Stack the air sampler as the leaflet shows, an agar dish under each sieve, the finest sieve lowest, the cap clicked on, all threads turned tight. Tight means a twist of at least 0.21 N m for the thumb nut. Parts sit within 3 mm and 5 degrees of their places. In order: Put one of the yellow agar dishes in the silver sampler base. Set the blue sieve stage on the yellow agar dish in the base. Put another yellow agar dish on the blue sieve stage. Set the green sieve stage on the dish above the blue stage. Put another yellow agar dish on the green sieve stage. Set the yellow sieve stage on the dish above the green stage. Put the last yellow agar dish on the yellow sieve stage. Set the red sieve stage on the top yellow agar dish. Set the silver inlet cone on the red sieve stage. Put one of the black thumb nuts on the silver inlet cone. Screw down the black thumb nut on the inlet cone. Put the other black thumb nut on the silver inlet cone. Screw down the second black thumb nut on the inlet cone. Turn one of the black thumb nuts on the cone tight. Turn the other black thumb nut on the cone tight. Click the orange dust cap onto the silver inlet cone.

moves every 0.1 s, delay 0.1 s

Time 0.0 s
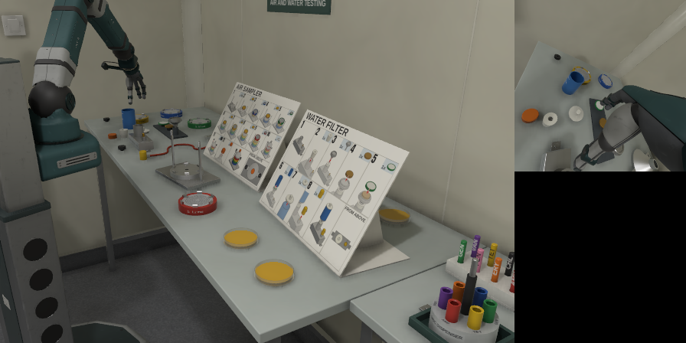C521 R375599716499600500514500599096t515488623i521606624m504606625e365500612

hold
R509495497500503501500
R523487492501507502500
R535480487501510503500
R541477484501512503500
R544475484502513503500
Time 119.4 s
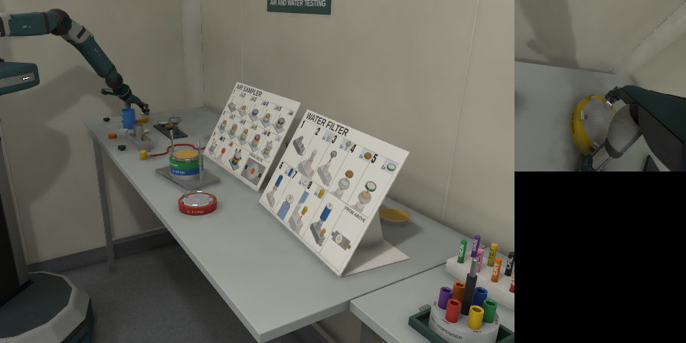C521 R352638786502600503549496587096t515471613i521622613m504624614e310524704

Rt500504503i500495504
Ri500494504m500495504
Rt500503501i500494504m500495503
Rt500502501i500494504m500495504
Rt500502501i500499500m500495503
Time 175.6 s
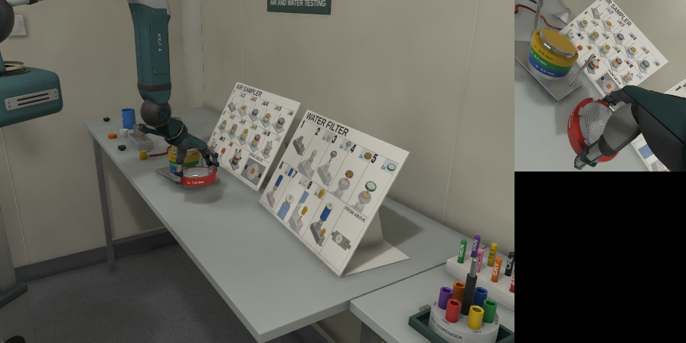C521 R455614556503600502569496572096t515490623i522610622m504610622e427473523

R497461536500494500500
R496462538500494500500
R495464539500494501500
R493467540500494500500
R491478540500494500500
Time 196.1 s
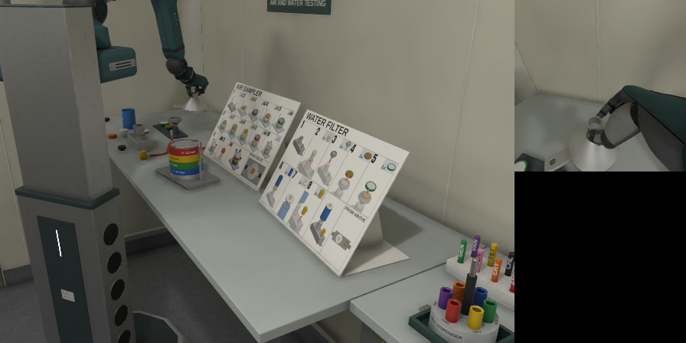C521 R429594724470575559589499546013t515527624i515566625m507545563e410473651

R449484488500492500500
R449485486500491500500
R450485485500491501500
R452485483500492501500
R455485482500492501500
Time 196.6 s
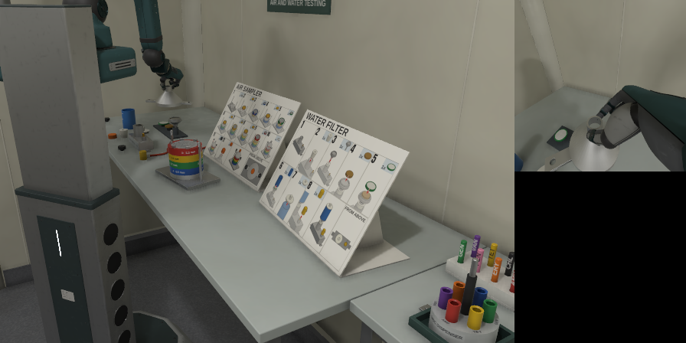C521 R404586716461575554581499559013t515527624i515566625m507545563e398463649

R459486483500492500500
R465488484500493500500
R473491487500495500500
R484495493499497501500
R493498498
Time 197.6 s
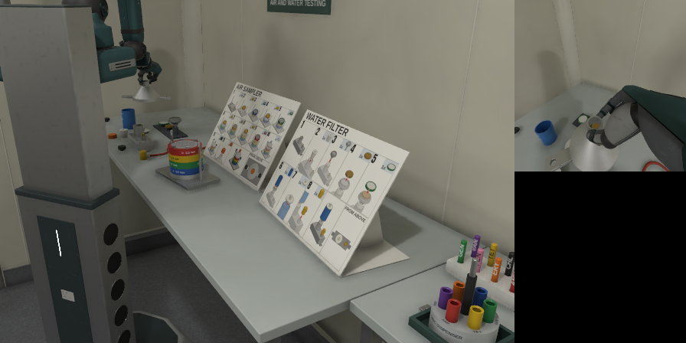C521 R388580709456575549574500567013t515527624i515566625m507545563e390456646

R499500500
hold
hold
hold
B498500497
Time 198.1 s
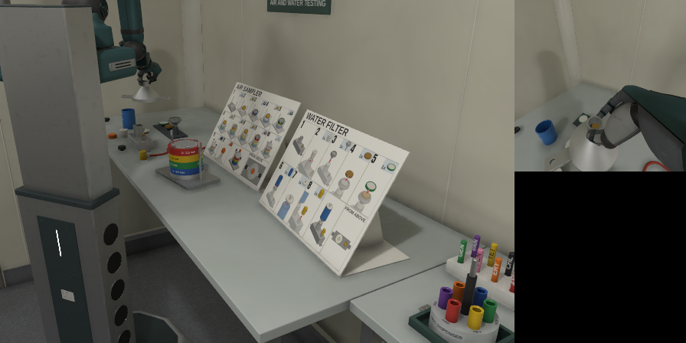C521 R388580709455575549574500567013t515527624i515566625m507545563e390457646

B493500490
B486500478
R501498498 B479501466
B472501454
R501499499501500500500 B466502446
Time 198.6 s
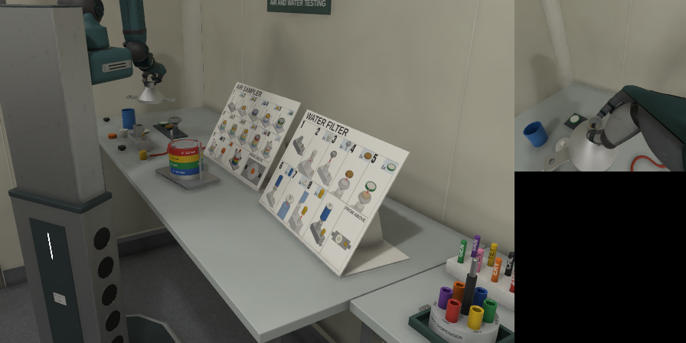C521 R398580699460575553580500560013t515527624i515566625m507545563e394456637

R500499499 B460502438
B456503431
B453503426
R501499499500500500500 B450504422
B449504421
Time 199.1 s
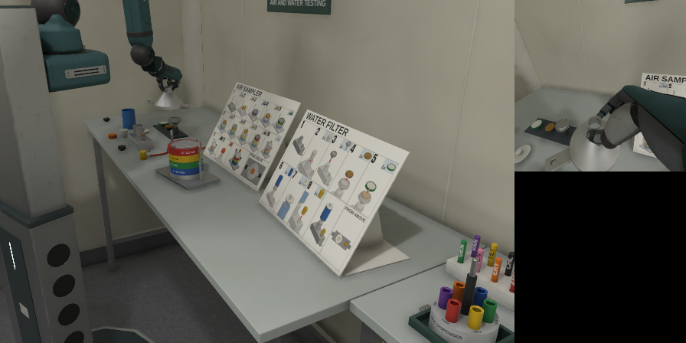C521 R420580669476575562593500537013t515527624i515566625m507545563e400457609

B449504421
B450504424
B452503426
B456503432
B460503438
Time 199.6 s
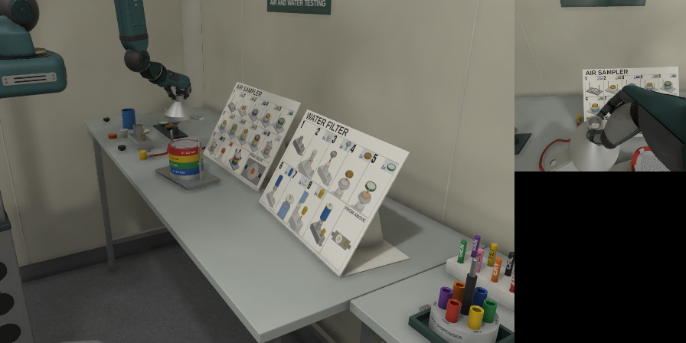C521 R434580630494575566600499510013t515527624i515566625m507545563e399457579

R500500500 B465502446
R500500501 B471502457
B478501467
R500500501 B485501478
B493501489
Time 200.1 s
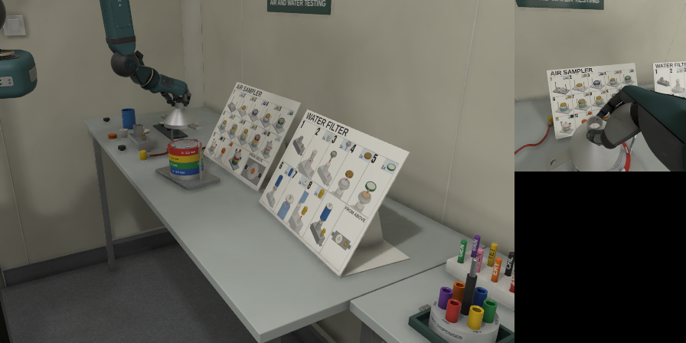C521 R437580608504575567600499495013t515527624i515566625m507545563e394457563

R500500501
hold
hold
hold
R499499500 B500500500
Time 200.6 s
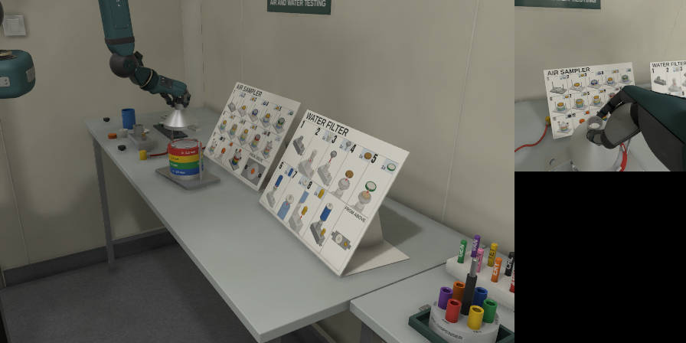C521 R437580608504575567600500494013t515527624i515566625m507545563e394457562

R498499502500499500500
hold
hold
hold
R500500500
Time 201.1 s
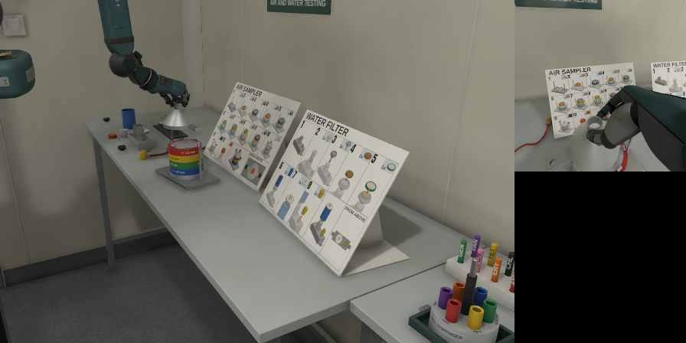C521 R436580608504575566600499495013t515527624i515566625m507545563e394457562

hold
hold
hold
R506505491499502501500
R512511484499504502500
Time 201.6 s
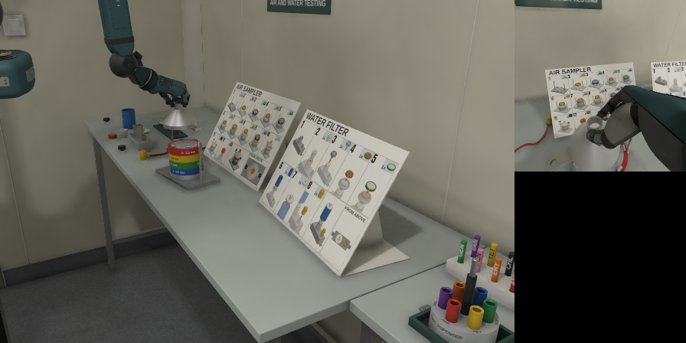C521 R437581607504575566600500494013t515527624i515566625m507545563e394457562

R512513485499504502500
R508512490499503501500
R504508494
R501506497
hold
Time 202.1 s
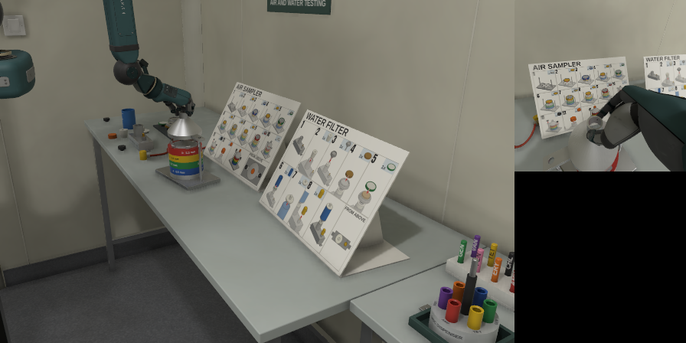C521 R441587602506576565599502490013t515527624i515566625m507545563e399462561

hold
hold
hold
hold
hold
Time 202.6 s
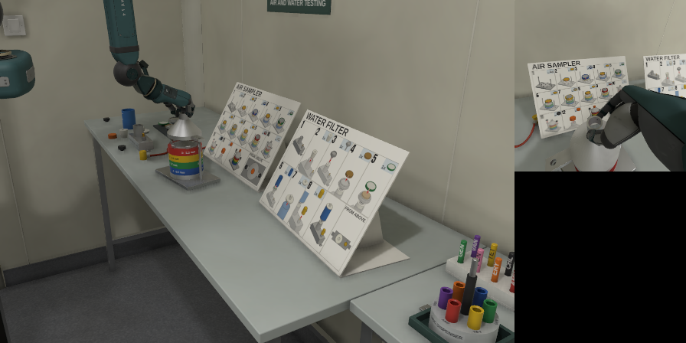C521 R441587602506576565599502490013t515527624i515566625m507545563e399462561

hold
R500500500500501501500
R501501500500501502500
hold
R500501499
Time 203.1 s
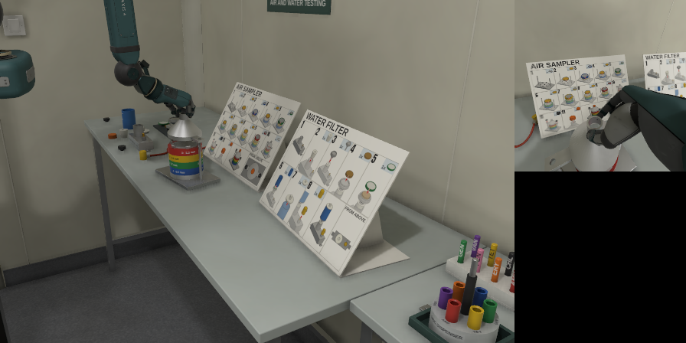C521 R441588602505576565599503489013t515527624i515566625m507545563e399462561

R499502499t503517495
R499503499
R500504500
R500504500
hold
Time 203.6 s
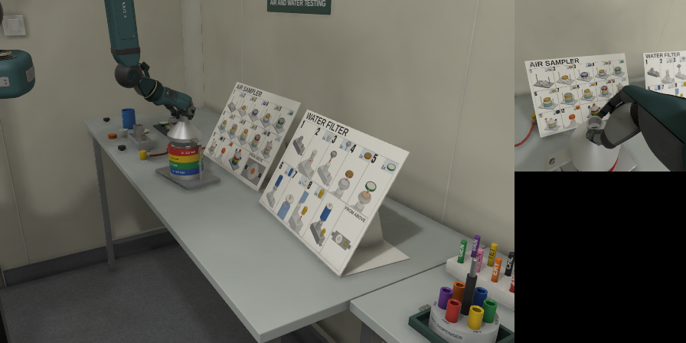C521 R441590602505576565599503489013t516528624i515566625m507545563e400463562

hold
hold
hold
R500500500
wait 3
R500505500
R500511500
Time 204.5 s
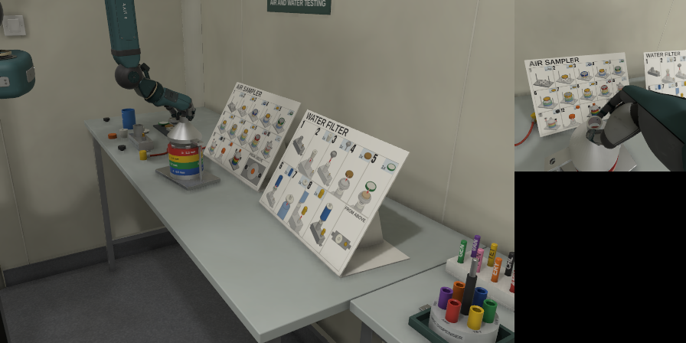C521 R441591602505576565599503489013t516528624i515566625m507545563e400464562

R500512500
R500509499
R499506498
R499505499t500513497i501487497
Rt499504499i500496499
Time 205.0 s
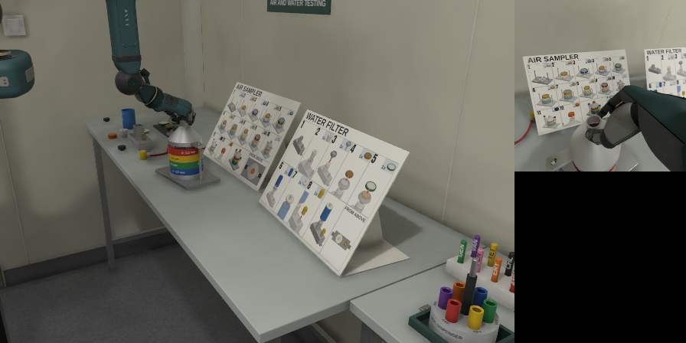C521 R441594602505576565599503489013t518527624i516566625m507545563e402468564

Rt499499500i500501500
Rt499497500i500503500
Rt499495500i500505500
Rt498487500i500512500m500499505
Rt498490500i500510500m500498507
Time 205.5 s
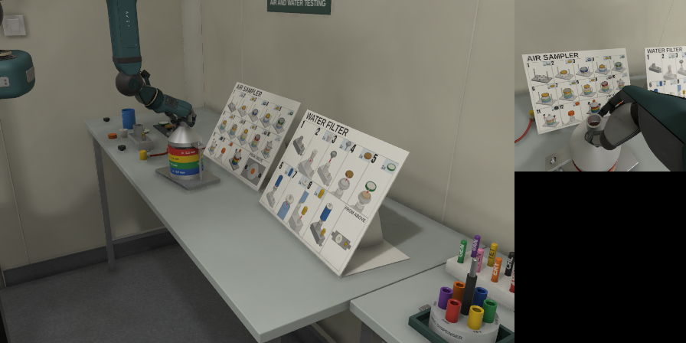C521 R441595602505576565599503489023t517521624i515573625m507544564e402468564

Ri500506500m500498507
Rm500500506
Rm500501504
Rm500501503
hold
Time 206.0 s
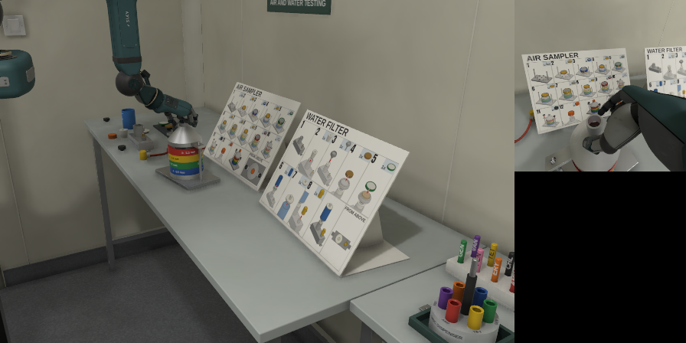C521 R441595602505576565599503489032t515514624i515579625m507543574e402468564

hold
R499497500
R498494501
R498495501
R499498500
hold
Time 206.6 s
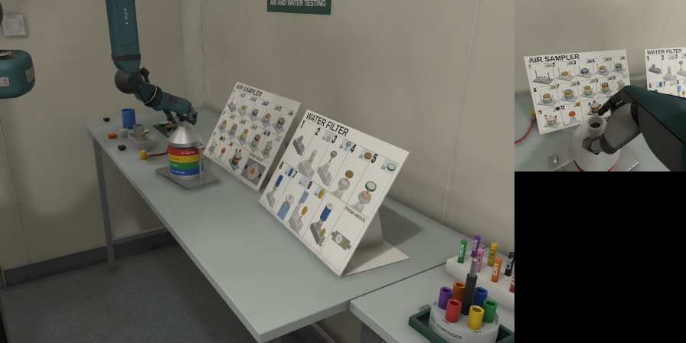C521 R441593603505576565599503489032t515514624i515579625m507544574e401467563

Rt500505500i500495500
hold
Rt500505500i500495500
Rt500504500i500495500
Rt500504500i500495500
Rt500504500i500495500
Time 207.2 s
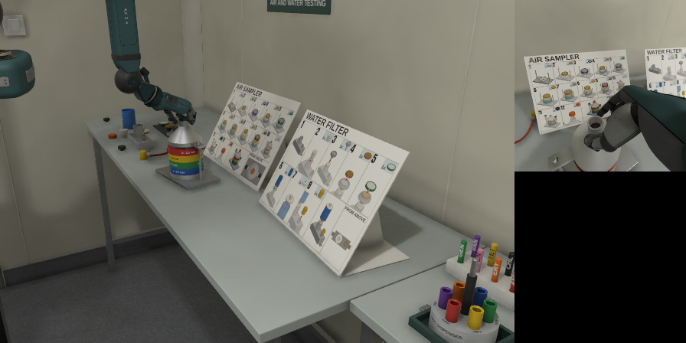C521 R441593603505576565599503489023t515520624i515572626m507544574e401467563

Rt500504500i500495500
Rt500504500i500495500
Rt500504500i500494500
Rt500505500i500499500
Rt500503499i501495499
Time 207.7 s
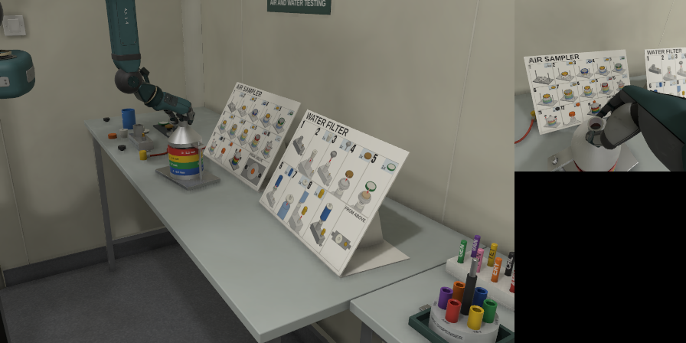C521 R441593602505576565599503489015t516525625i515566626m507544574e401467563

Rt500509498i501489497m500500498
Rt501515496i502483495m500500497
Rt501517495i502482494m500500497
Rt502518495i503482494m500500497
Rm500500497
Rm500500497
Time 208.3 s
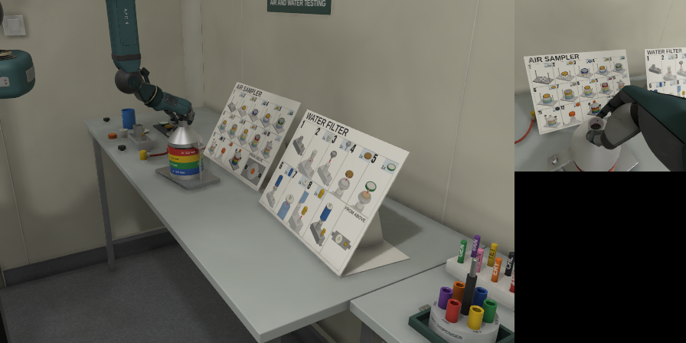C521 R441593602505576565599503489013t515526624i515565626m507544569e401467563

Rm500500497
hold
Rm500500497
hold
R499498501m500500497
R499498501500499500500
R499499501
R499501500m500501499
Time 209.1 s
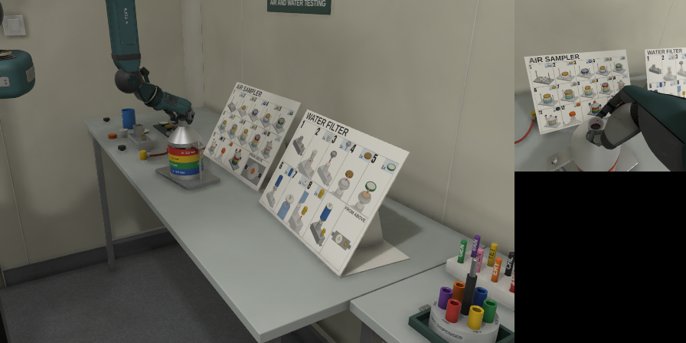C521 R440593603504576565599503489013t515526624i515565626m507544563e401466563

R500502500
R500503500
R499503500
R499503500
R500502500
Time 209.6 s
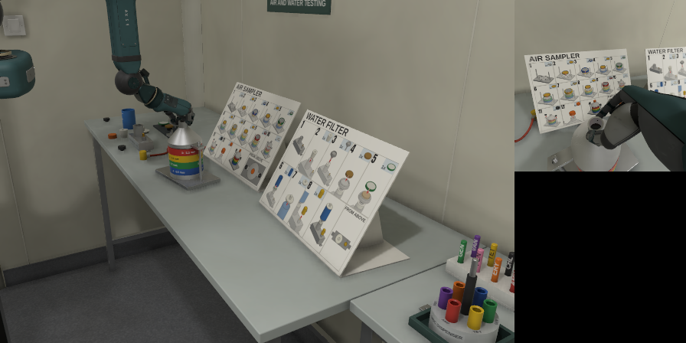C521 R440594603504576565599503489013t516526624i516565626m507545563e402468564

hold
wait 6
Rt500509498i501491498
Rt501500500i500499500
Rt500498500i500502500
Rt500496500i500504500
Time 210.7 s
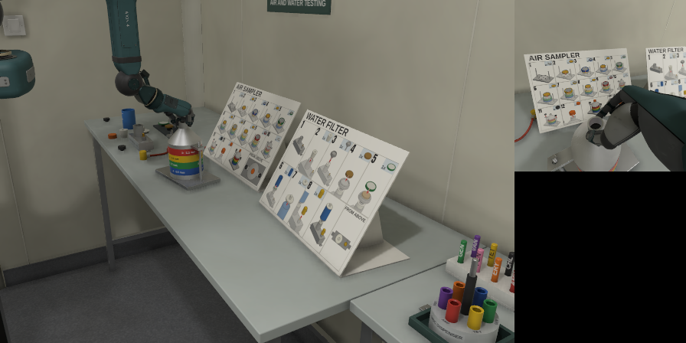C521 R440595603504576565599503489015t516525624i515566626m507545563e402468564

Rt499490500i500511499m500499503
Rt499490500i500514499m500499507
R500500500500500500500i500509500m500498507
Rt500497500i500503500m499500506
Ri500499500m499500505
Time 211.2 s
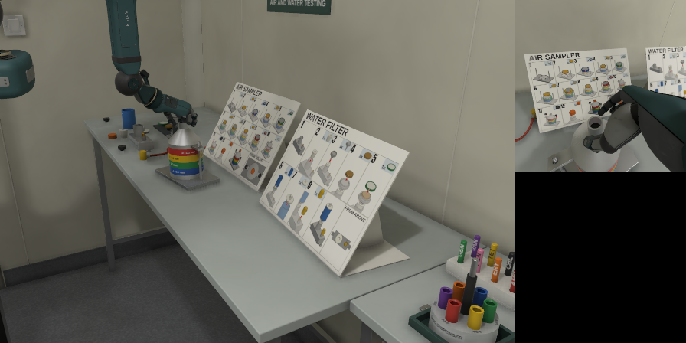C521 R440595603504576565599503489032t515515624i515580625m507543570e402468564

hold
hold
hold
R498485504499498500500
R495472510498496500500m500500501
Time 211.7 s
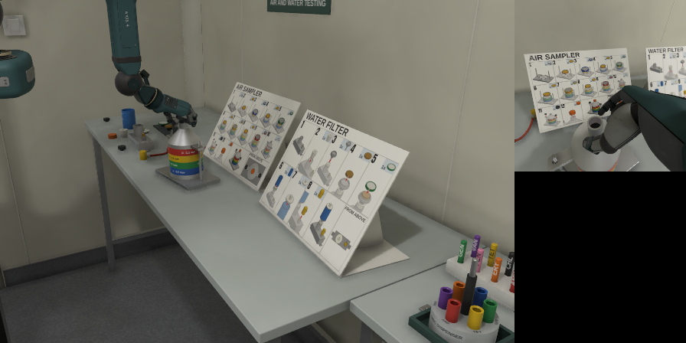C521 R440593604504576564599503490032t515514624i515579625m506543574e401466564

R489480522496491499500
R483497533493486497500
R481508539492483496500
R479513539492483496500
R476515536492483497500
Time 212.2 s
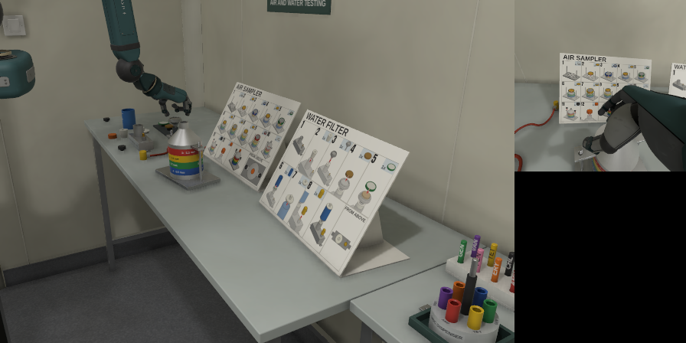C521 R432591619494584554599498514032t515514624i515579625m506543574e393463570

R475516535492483496500
R474516535493483496500
R473517534493484496500
R472517533493483496500
R471516532493483495500
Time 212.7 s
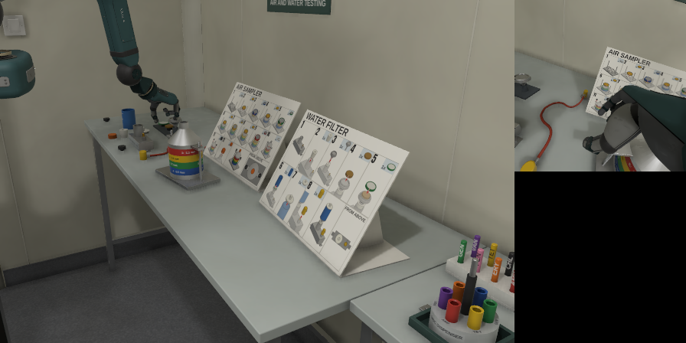C521 R418600636486591538590495544032t515514624i515579625m506543574e386470581

R470516531494483495500
R468516530494483495500
R467516529494483495500
R467516528494483495500
R466516527494483495500
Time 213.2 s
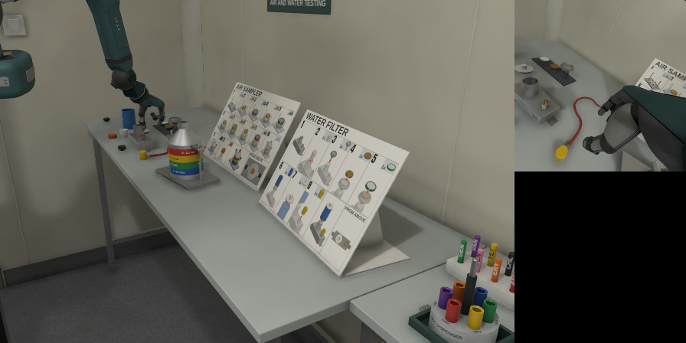C521 R402609651486597522571494570032t515514624i515579625m506543574e378478591

R465516526494483495500
R463516525495483494500
R463515524495483494500
R462515522495483494500
R462516521496483494500
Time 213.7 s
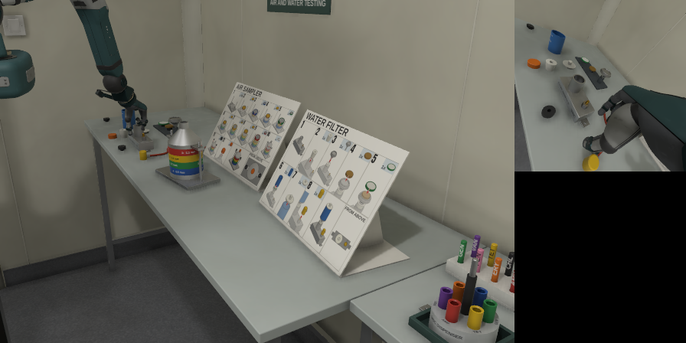C521 R383618664492599508545497589032t515514624i515579625m506543574e367487598

R462515519496484494500
R464514517496484495500
R469512514497487495500
R475509511498490497500
R485505506499494498500
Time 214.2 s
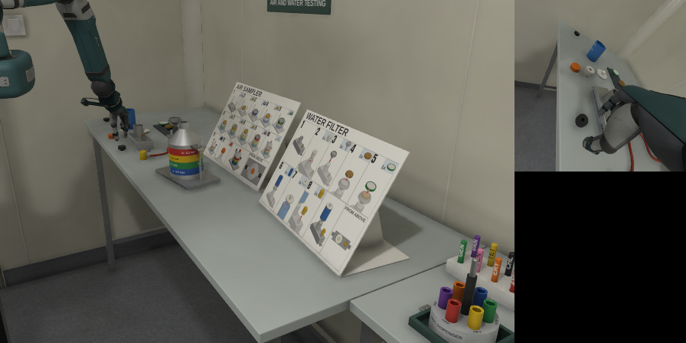C521 R367625672500600500520500598032t515514624i515579625m506543574e357494603

hold
hold
hold
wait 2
Rt500497501i501504501m500500504
Rt500489501i503512501m499505522
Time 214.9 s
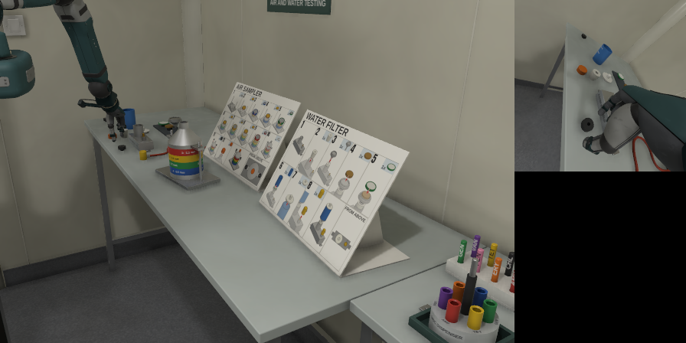C521 R365626672501600500518500598032t515514624i515579625m506543575e356495603

Rt500481500i505519500m499529543
Rt500478498i506518499m500552543
Rm501551526
Rt500492498i504508498m501536507
Ri502504499m501517500
